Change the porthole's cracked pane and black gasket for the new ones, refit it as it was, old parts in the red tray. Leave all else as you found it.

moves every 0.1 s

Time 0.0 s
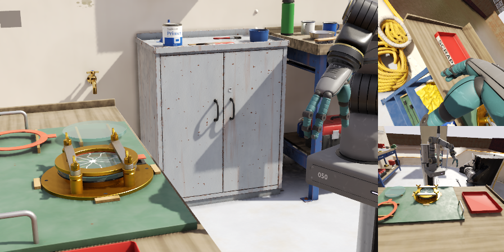C517 R563570483500600500424500435081t513490603i518589604m503590605e612511572

R500501498
R500498498
R500491498e501491502
R500482499e501482502
R500476499e501474502
R500478499e501475502
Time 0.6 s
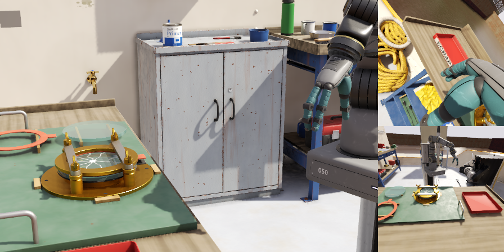C517 R563566483500600500424500435081t513490603i518589604m503590605e612506572

R500485498e501483502
hold
hold
hold
hold
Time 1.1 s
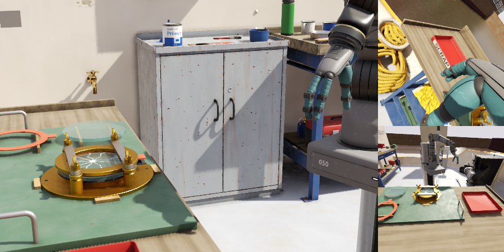C517 R563562483500600500424500435081t513490603i518589604m503590605e612502572

B501501499
B507505494
B515511486
B524518478
B533524471
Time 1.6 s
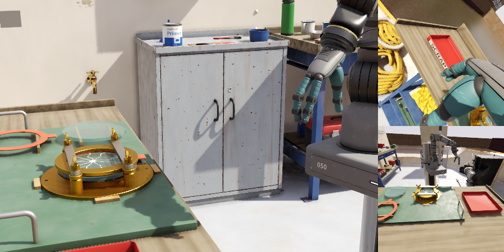C517 R556562477500600500421500438081t513490603i518589604m503590605e610502565

B541529464
B547534458
B551537455
B554538453
B556538451
